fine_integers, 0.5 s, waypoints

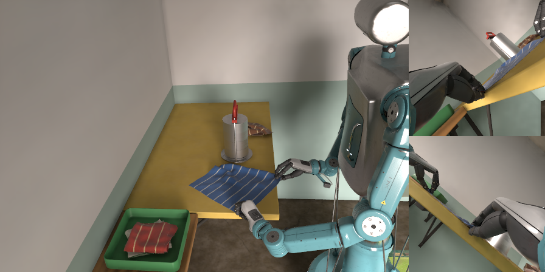R 364 -89 10, 82 13 -56, 55 9 83, 0, tips 14 37 126, 19 51 126, 4 50 127. L 510 135 12, 47 -61 -64, -39 51 -77, 0, tips 14 -39 125, 22 -50 126, 4 -47 125. Base. Camera 438 1082 865, 16 -86 -48, -99 -14 -8
36446,-8864,986,15145,17847,9416,0,1414,3713,12551,1895,5148,12578,377,4957,12675,51002,13518,1154,-8389,24864,-11574,0,1385,-3875,12466,2178,-5025,12561,405,-4743,12484,0,0,0

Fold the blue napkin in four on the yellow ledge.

36531,-8929,3048,15355,18070,9205,0,1680,5822,11768,1940,3760,12000,464,4109,12262,50614,13561,3192,-8779,24785,-11337,54,1613,-4771,12214,2062,-4300,12284,413,-4697,12361,3,-5,1
